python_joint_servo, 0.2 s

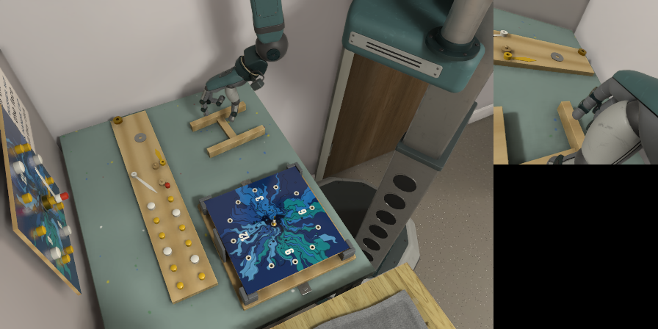R joints -39 65 124 -50 23, 383 300 59, -7 25 -97, 93 36 3, 35, tips 15 12 124, 15 81 126, 7 44 74. Torso joints 868. Base. Camera -119 861 840, 35 -48 -80, -81 -59 -1
arm.servo_j([-0.687, 1.143, 2.157, -0.877, 0.404])
arm.gripper.move(0.035)
arm.move_thumb(0.015, 0.012, 0.124)
arm.move_index(0.015, 0.081, 0.126)
arm.move_middle(0.007, 0.044, 0.074)
torso.move(0.868)
base.move(0.000, 0.000, 0.000)

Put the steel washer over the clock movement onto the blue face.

arm.servo_j([-0.690, 1.120, 2.150, -0.836, 0.351])
arm.move_thumb(0.016, 0.012, 0.124)
arm.move_index(0.015, 0.082, 0.126)
